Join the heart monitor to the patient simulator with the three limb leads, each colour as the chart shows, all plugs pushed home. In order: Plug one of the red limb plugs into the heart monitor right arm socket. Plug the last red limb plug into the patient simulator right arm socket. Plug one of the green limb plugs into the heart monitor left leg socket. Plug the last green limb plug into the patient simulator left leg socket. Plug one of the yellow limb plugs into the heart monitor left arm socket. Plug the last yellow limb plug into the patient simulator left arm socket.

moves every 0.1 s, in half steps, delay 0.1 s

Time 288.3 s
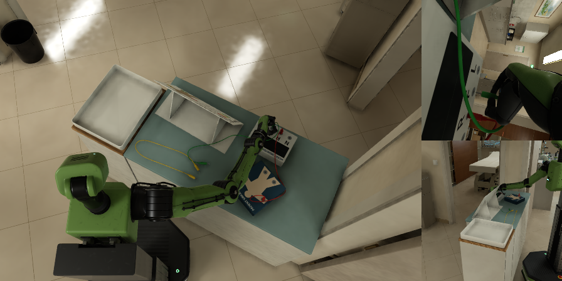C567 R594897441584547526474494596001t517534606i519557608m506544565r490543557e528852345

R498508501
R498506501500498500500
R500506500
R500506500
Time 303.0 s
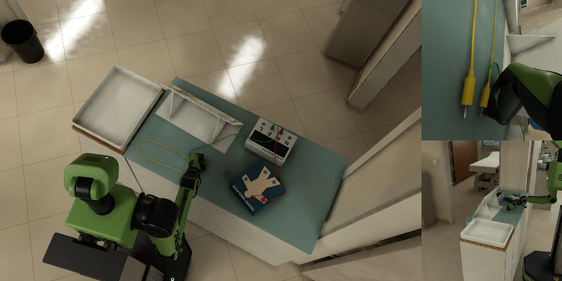C567 R508923400562573530457499590002t517534605i519558606m507544572r490540563e473880295

R517496501500498494500t501507497m500500497r500500497
R525494505500498492500m500500497r500501497
R531494507500498492500t501504498i501496498m500500497
R541496510498500492500t500503499i500497499m500500497r500501498
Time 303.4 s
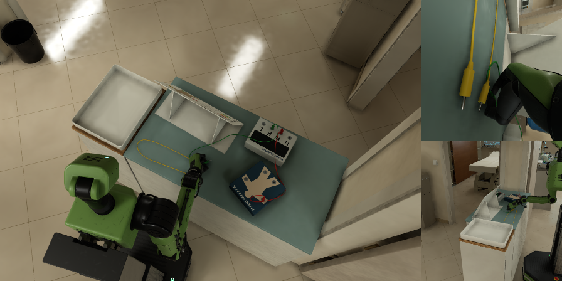C567 R511923401564571530456501590001t518534606i518557608m507544568r490540559e475880295

R550498514496504495500r500501499
R557496516497506497500m500501499r500501499
R558498511495506497500r500501500
R557498509495508497500
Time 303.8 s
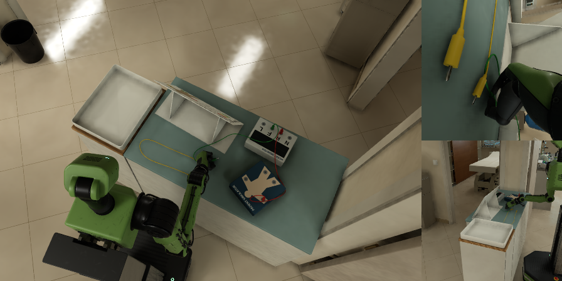C567 R520922403567569528458505591002t517534606i518557608m507544565r490542557e483880298

R557498507497508499500
R555496508506510500500
R550496505516510503500
R544496505522514510500
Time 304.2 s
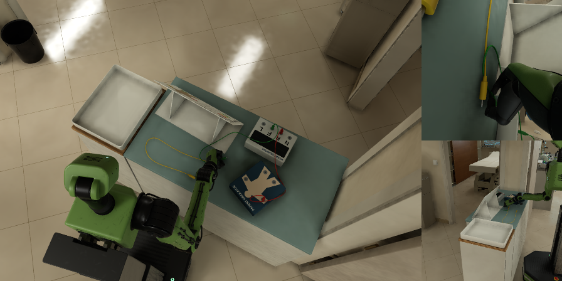C567 R532922405569568523463506593002t517534606i518557608m507545565r490542558e491878302

R539496505523514514500
R546494507517510507500
R554492506509508501500
R556488506504508501500
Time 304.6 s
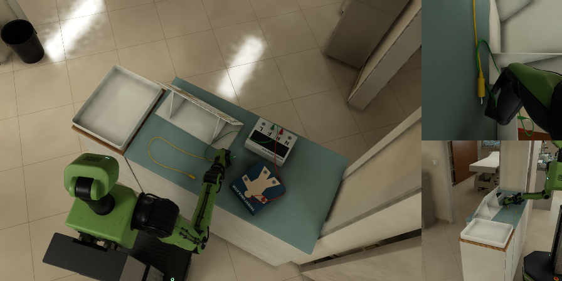C567 R541921406567569527472490595002t517534606i518557608m507545565r490542558e498876301

R554482504504512505500
R545474503506518513500
R534470500508522520500
R521472500508518519500
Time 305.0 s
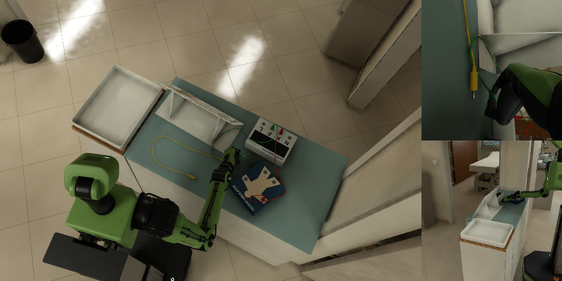C567 R551918407566571524481485597002t517534606i518557608m507545565r490542558e505874303

R513478500506514513500
hold
hold
R500500500
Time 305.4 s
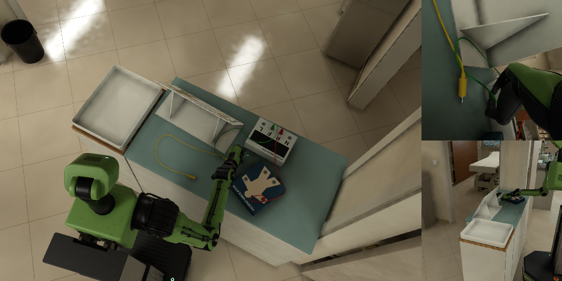C567 R554913407561577521492480598002t517534606i518557608m507545565r490542558e509872303

hold
R499496504503500501500
R496484520505502503500
R492472534507502502500
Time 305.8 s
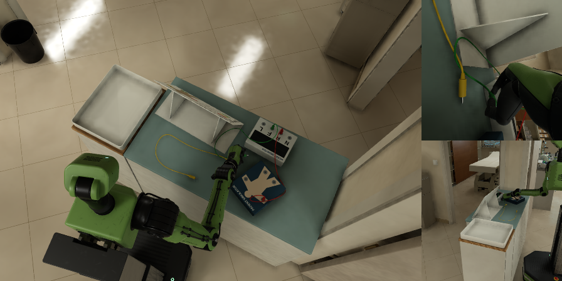C567 R554913407561577521492479598002t517534606i518557608m507545565r490542558e509872303

R490466541507502502500
R490470536505502503500
R494482521
R498494507
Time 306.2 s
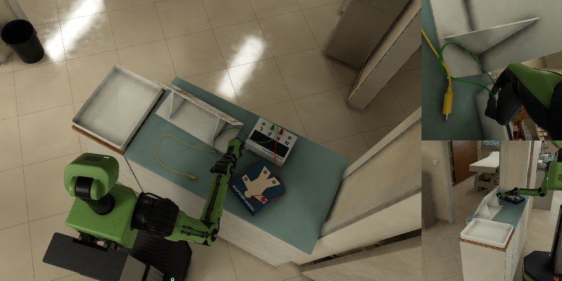C567 R553907414559577524494475597002t517534606i518557608m507545565r490542558e508873309

hold
hold
hold
B500500496
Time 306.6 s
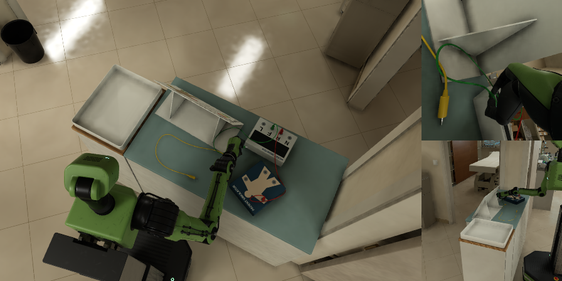C567 R552907415559577524494475597002t517534606i518557608m507545565r490542558e507873310

B500500484
B500500466
R501500496 B500500449
B500500439
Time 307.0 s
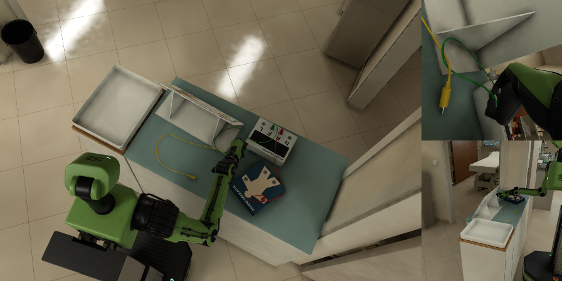C567 R557907410560577521498475597002t517534606i518557608m507545565r490542558e508873306

B500500438
R500498500 B500500446
B500500462
R499500503 B500500481
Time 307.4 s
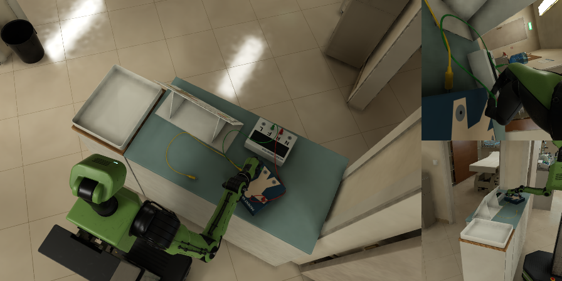C567 R572907388563577512513475596002t517534606i518557608m507545565r490542558e507873292

hold
R499500504
hold
hold
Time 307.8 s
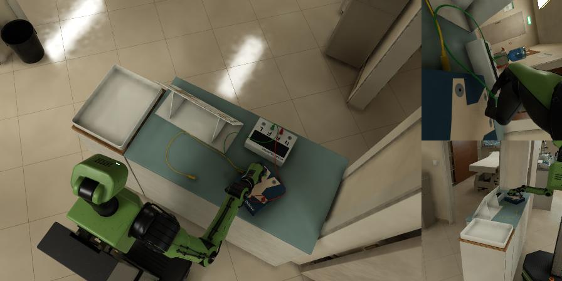C567 R576907381563577509518475595002t517534606i518557608m507545565r490542558e507873290

hold
R503482503513508508500
R509464508525518519500
R514454510536526529500
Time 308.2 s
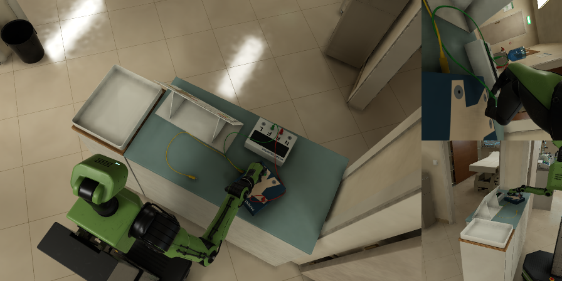C567 R576906382562578510520472594002t517534606i518557608m507545565r490542558e507873290

R516458510543530537500
R513466508546532540500
R513474507547534542500t501504498
R513478507547534544500i500498499
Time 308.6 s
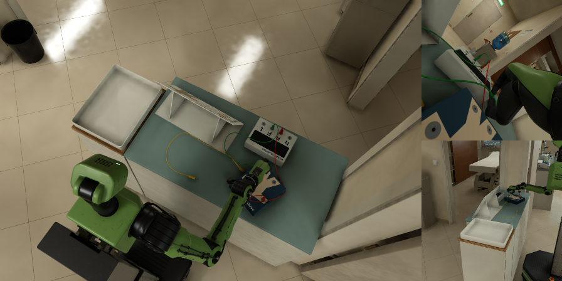C567 R578898384545586523546456577002t517534606i518557608m507545565r490542558e512871289

R512482505547534544500
R513488502545534545500t501505497i501497498m500500499
R513492500545534545500t501504498i501497499
R511498501545534545500t501503498
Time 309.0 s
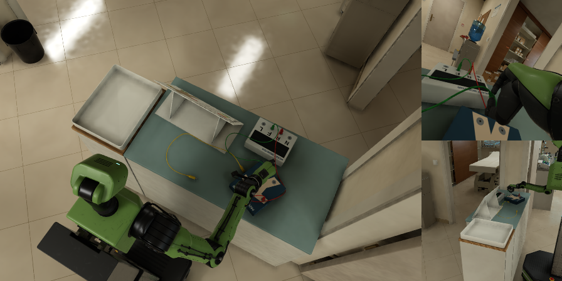C567 R580894386525587543576455547002t517534606i518557608m507545565r490542558e514869288

R509506501545532545500
R506520500543532545500m500500501
R504530499541532546500
R503534497533528540500
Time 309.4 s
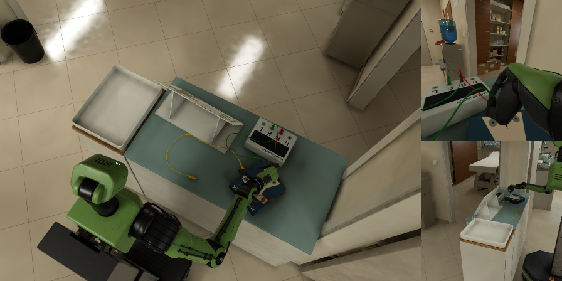C567 R581895387511575565595473515002t518534606i519557608m507545564r490542558e514869288

R501530496523522528500
R501518497511512515500
hold
R500500500
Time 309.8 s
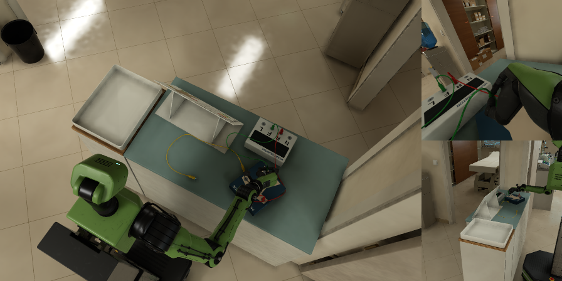C567 R581901387507565576600493497002t518534606i519557608m507545565r490542558e513870289

R500500500500500500500
hold
R500500500
R499500498503500501500
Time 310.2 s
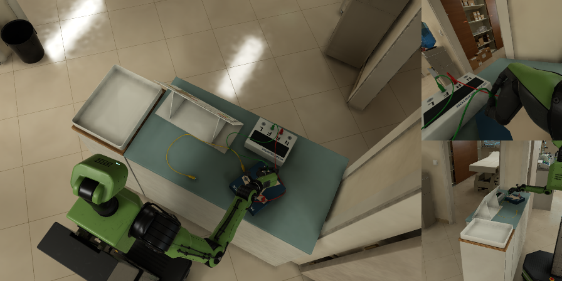C567 R581901387507564576600494496002t518534606i519557608m507545565r490542558e513870289

R501504496512502505500
R501506496519502507500
R501506497514502504500
R500504500
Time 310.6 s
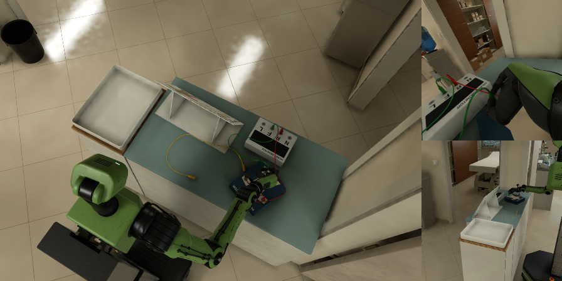C567 R581901386506559580600497495002t518534606i519557608m507545565r490542558e513870287

R501502502
R501500502500500500500
hold
hold
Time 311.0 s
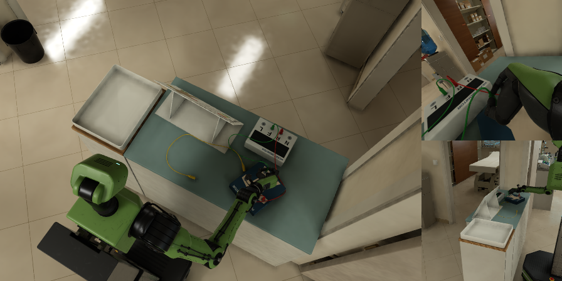C567 R581902386506557582600497495002t518534606i519557608m507545565r490542558e512870288

hold
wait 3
R499502498497504505500
R499504498496506508500
R498506501
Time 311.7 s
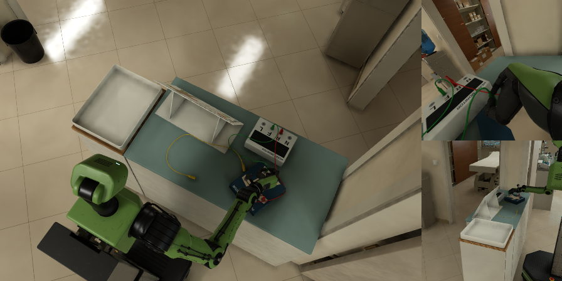C567 R582902386506558581600499493002t518534606i519557608m507545565r490542558e512870288

R498510501
R500510500
R500508500
R500506500
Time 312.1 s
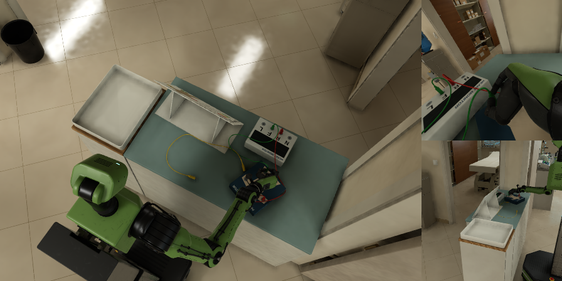C567 R582904386506559581600501492002t518534606i519557608m507545565r490542558e512870289

R500506500
R500506500
R498506501
hold
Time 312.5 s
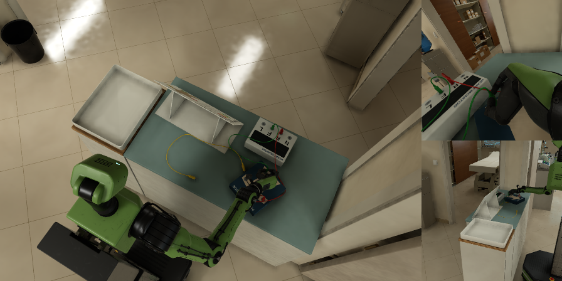C567 R582905386506559581600501492002t518534606i519557608m507545565r490542558e512871289

R500502500
hold
hold
Rt501503499i500497498
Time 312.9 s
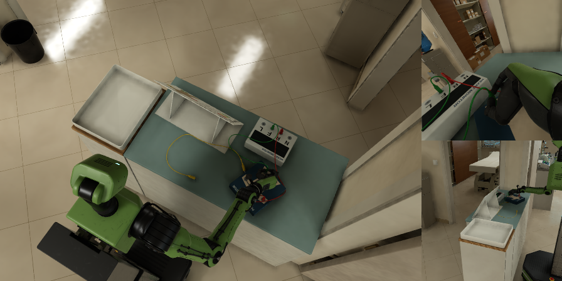C567 R581905386506559581600501492002t518534606i519557608m507545565r490542558e512871289

Ri500496498
R499504503m500500499
R499506503
R498508501500500500500i501496498r500501499
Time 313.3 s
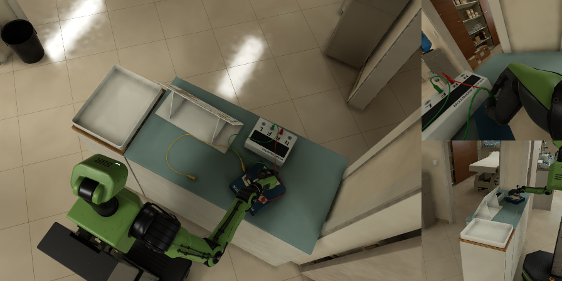C567 R581906386506559581600501492002t519534606i518557608m507545564r490542558e512871289

R500508500t500505498i501495497m500500499
Rt499506498i501494497
Rt499507497i501493496
Rt499508496r500500499
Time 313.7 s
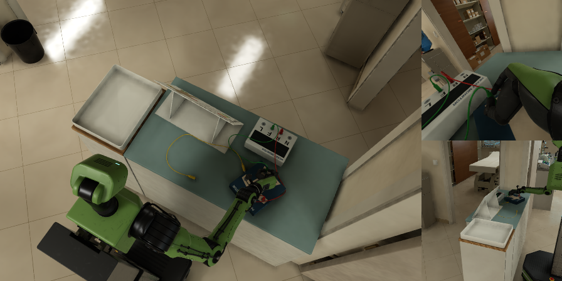C567 R581907386505559581600501493002t519534606i518557607m507545563r490543557e511871290

Rt500509496i502492496
Rt500510495i502490495
R501504496t500511494i502489494
R500504494t500513494i502488493
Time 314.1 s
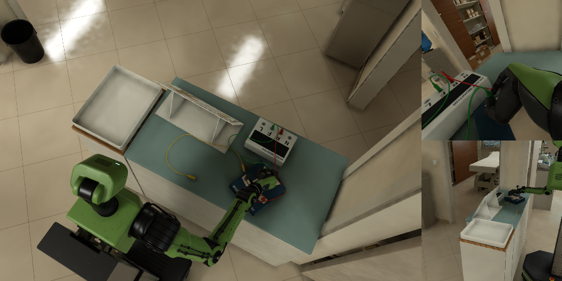C567 R581907386505559581600501493001t519534606i519557608m507545563r490543556e511871290

R500506494
R499508498
R499508498498500501500
hold
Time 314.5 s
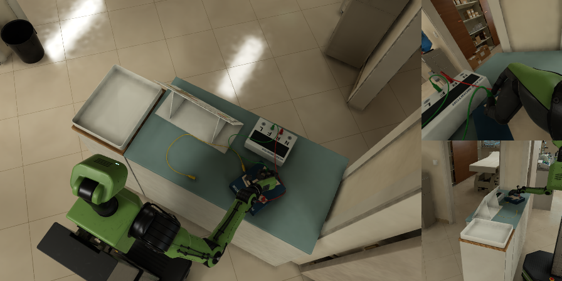C567 R581907386505559581600501493001t519535607i519557608m507545563r490543556e512871289

hold
R502506499
hold
hold
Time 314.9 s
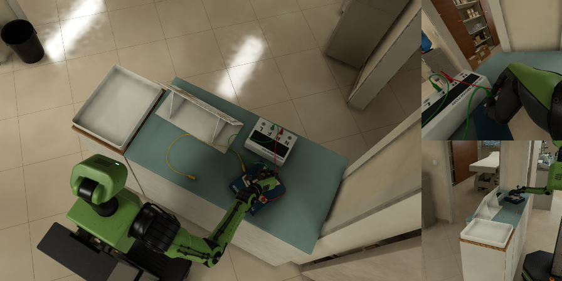C567 R581907386505559581600501493001t519535607i519557608m507545563r490543556e511871289

R503506497
R503508497
R501510497
hold
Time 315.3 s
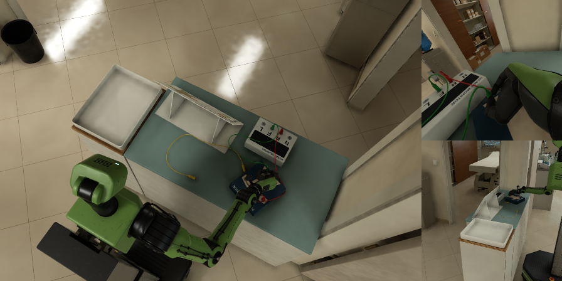C567 R581907385505559581600501493001t519535607i519557608m507545563r490543556e512871289

hold
R502504499
hold
Rt500510494i502491495
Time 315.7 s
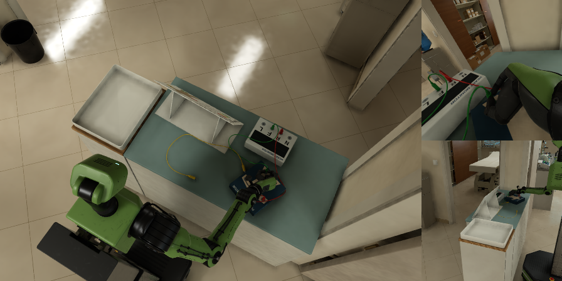C567 R581908385505559580600501493001t519535607i519557608m507545563r490543556e511871289

R502502499t500503498i501497498
R500500500t500499500i500501500
Rt500498500i499502500
R500498500t500497500i499503500
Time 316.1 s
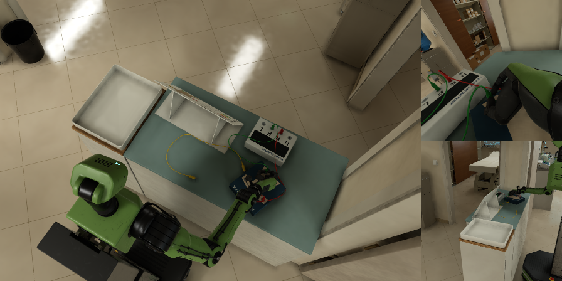C567 R581908385505559580600501493001t519534606i519557608m507545563r490543556e511871289

R500490500
R501480502t499499500i499503500m500499504r500499503
R499478504i500502500m500499507r500498506
R498480507500500500500m500498507r500497507
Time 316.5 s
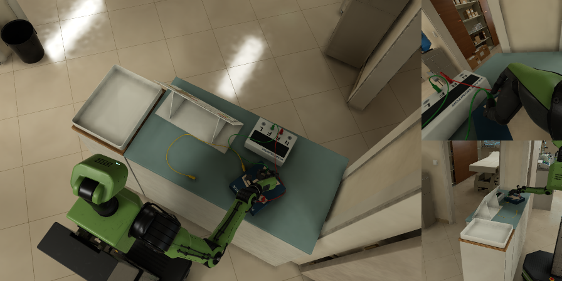C567 R581905385506559580600501492005t519532606i518560608m507544565r490542557e512871288

R497488505m499500506r500498506
Rm499500504r500499504
Rr500500503
Rm500500502
Rt499504500i500496500
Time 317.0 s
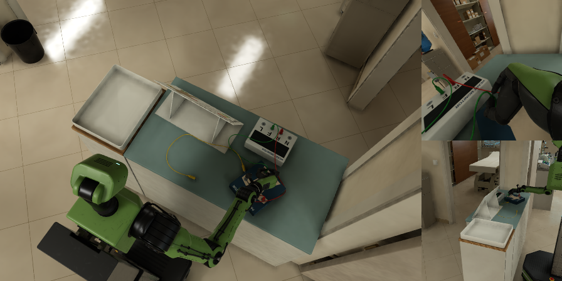C567 R581903386506559580600501492005t518532606i518561608m506543573r490540565e512870288

Rt499505500i500495500
Ri500495500
Ri500495500
Ri500495500
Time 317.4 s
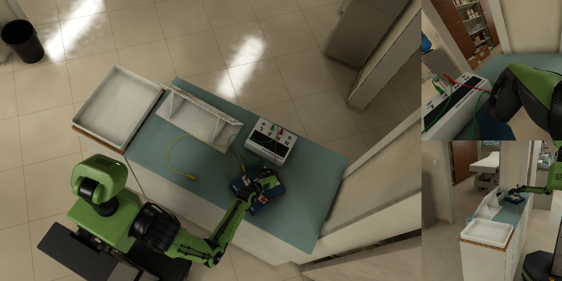C567 R581904386506559580600501492000t517537607i518557608m506543574r490540566e512870288

Rt500501500i500495500
Rt501501498i501497498
Rt502508494i502492494m500500498r500501498
Rt502514490i503487490m500500497r500500497
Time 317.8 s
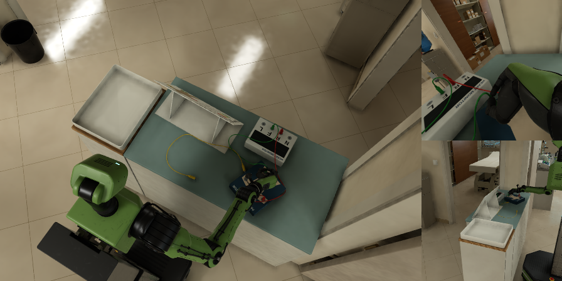C567 R581904386506559580600501492000t517536607i519554608m506543574r490540566e512870288

Rt502516490i503486490m500500497
Rt502517490i503484490m500500497r500500497
Rm500500497r500500497
Rm500500497
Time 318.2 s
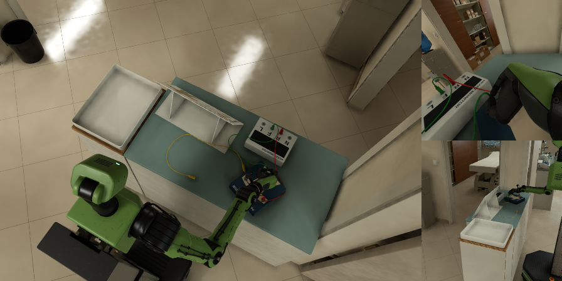C567 R581904386506559580600501492000t517536606i519554608m506543570r490540562e512870288

R500502500m500500497r500500497
R500506500
R500510500m500500497r500501497
R500516500
R501520502
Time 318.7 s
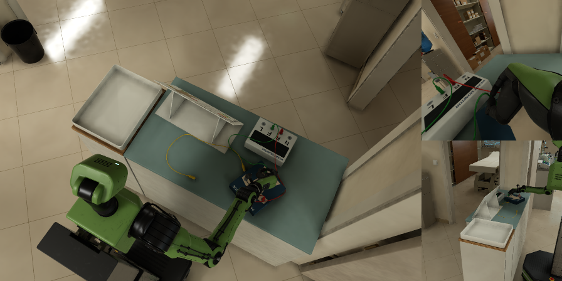C567 R581903386506559581600500492000t517536607i519554608m506543566r490541558e512870289

R501522502t502518489m500501498r500501499
R502522499
hold
R503518501498500501500i503486492m500501499r499501499
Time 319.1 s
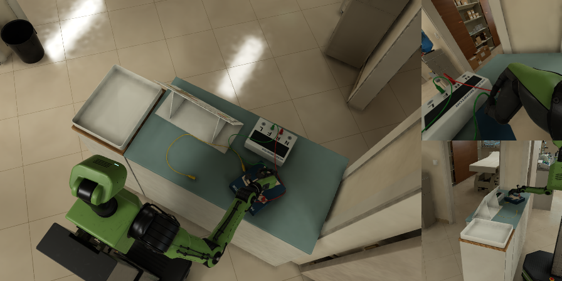C567 R581904386506559581600500493000t519536607i519553607m506544564r490542557e512871289

hold
hold
R504512501t500520487i503485491
R506508498t500522485i503483489
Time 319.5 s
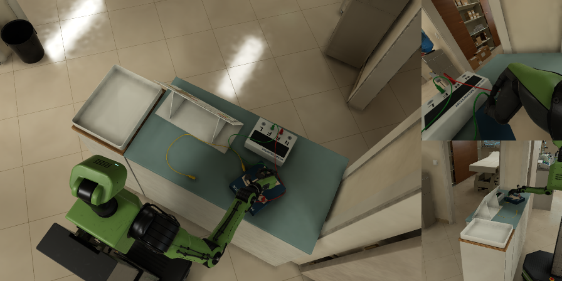C567 R581904386506558581600500493000t520536607i519553606m506545563r489543556e512871289

R506512498i504483489
R506516498
R503518497t500522484
R505522496
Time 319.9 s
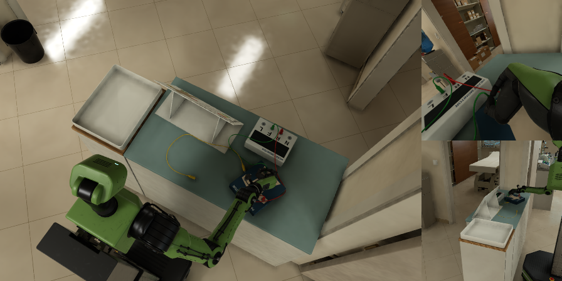C567 R581904386506558581600500493000t520536607i519552607m506545563r489543556e512871289

hold
hold
R507514496497502503500
R508510493
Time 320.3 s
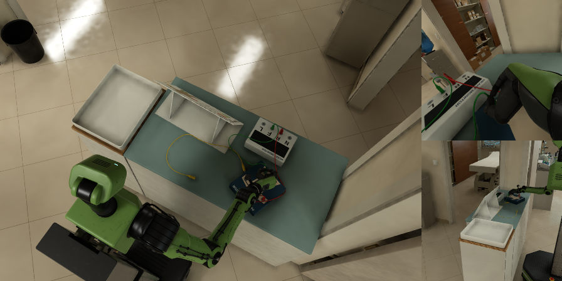C567 R581904386506558581600500493000t520536607i519552606m506545563r489543556e512871289

R508512493
R506516494
R505522494
R505524494
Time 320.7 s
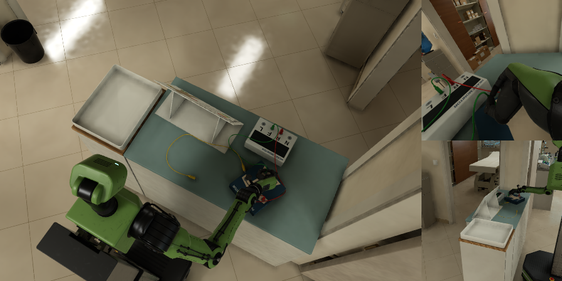C567 R581904385506558581600501492000t520536607i519552607m506545563r489543556e512870288

R504510501t502519488i504483488
R501502504
R499500504
Rt502520487
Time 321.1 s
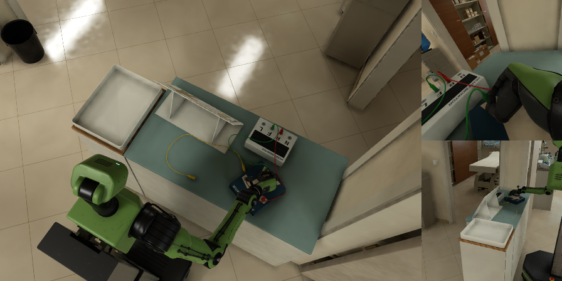C567 R582908384506559580600501492000t519541605i520550606m506545563r489543556e512871288

hold
R501500502
Rt502519486
Rt502518486i504484487
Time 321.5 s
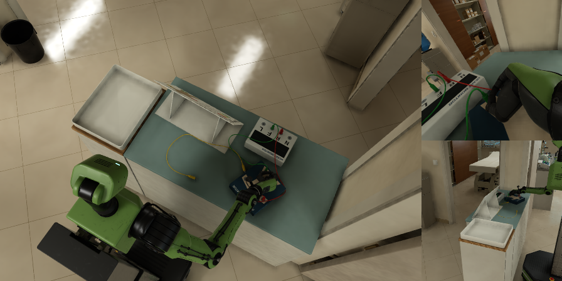C567 R582908384506559580600501492000t519541606i519550607m506545563r489543556e512871288

hold
Rt502517486i504485487
hold
R501500502t501512489i503489490m500500501r501500501
R500500500t499501496i501501497m500500502r501499505
R499500498t498490501i499513501m500497508r501498508
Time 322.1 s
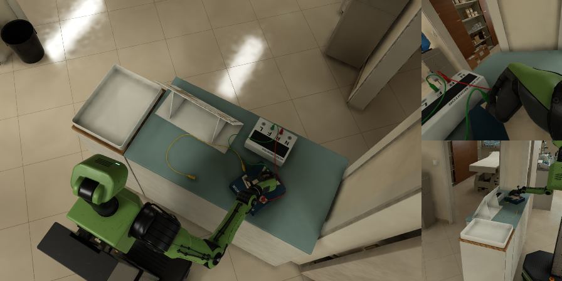C567 R582908384506559580600501492000t519541605i520550606m506545563r489543556e512871288

Rt498486503i498516503m500499506r500499507
R500494500t499489503i498512504m500500506r500499505
R499484504t500496501i499504502m500501505r500499503
R497480511
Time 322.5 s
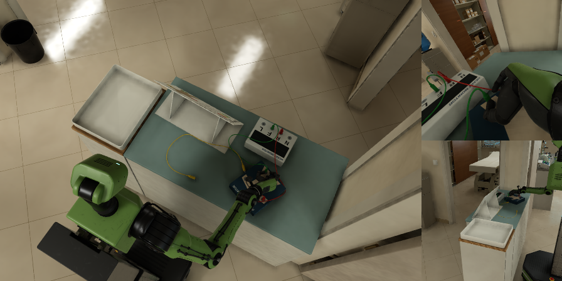C567 R582907384506559580600501492011t518529606i518565608m506544571r490541564e512870287

R496480520t500502499i500498499
R497488518t500502500
R499494509
Ri500499500
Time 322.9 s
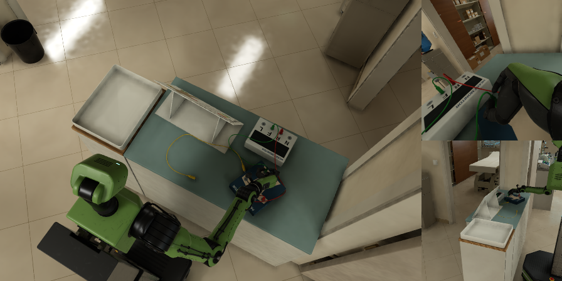C567 R581904387506559580600501492008t518531606i518563608m506544574r490540566e512871289

hold
Rt500501500i500499500
hold
R497500499
hold
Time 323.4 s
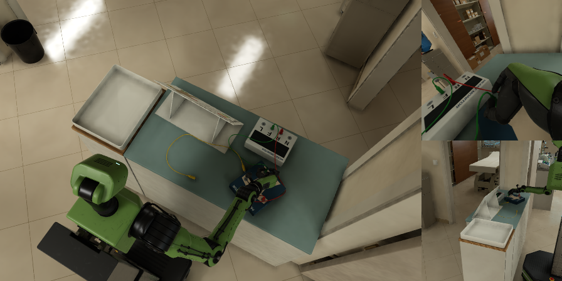C567 R581904387506559580600501492006t518532606i518563608m506544574r490540566e512871289

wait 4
R498500501
hold
hold
hold
Rt500504500i500496500
hold
